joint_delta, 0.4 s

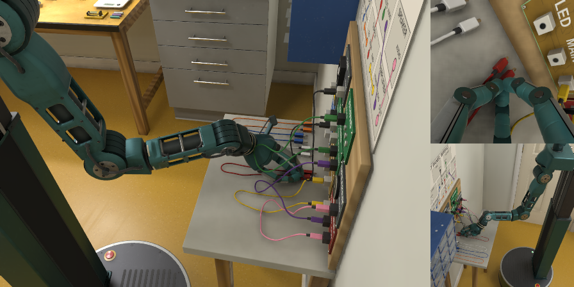R joints -11 7 90 24 -59 60, 592 94 18, 79 -16 -59, 12 -91 40, 0, tips 0 -6 154, 7 4 155, -6 3 154. Torso joints 703. Camera 447 -539 746, -6 72 -69, 100 3 -6

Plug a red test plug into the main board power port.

R512462546505486493503t500513493i483490489m516490491
